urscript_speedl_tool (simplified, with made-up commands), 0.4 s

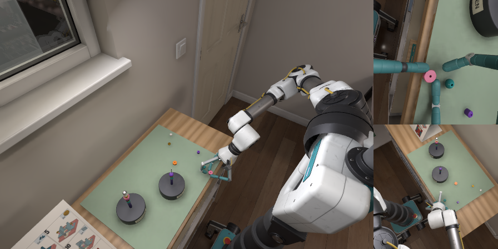R 126 902 482, -50 86 -14, -64 -25 73, 25, tips 0 -18 167, 17 9 168, -16 10 167. Camera 1763, 3 75 66, 100 -4 0

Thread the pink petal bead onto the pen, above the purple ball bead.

speedl(in_tool([0.000, 0.000, 0.000, 0.00, 0.00, 0.00]), a=5)
rq_move(232)
set_thumb([0.000, 0.005, -0.002])
set_index([-0.006, -0.003, -0.003])
set_middle([0.006, -0.003, -0.002])
